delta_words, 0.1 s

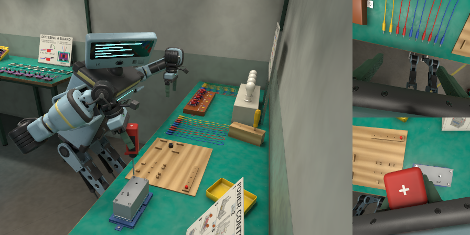R -143 487 800, 42 91 1, 3 0 -100, 42. L -10 521 1441, 1 100 0, -32 0 -95, 110. Base. Camera 732, 2 43 90, 100 -4 0

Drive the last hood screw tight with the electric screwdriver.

R up 1 tipaway 0 close 22 L right 0 B500500500
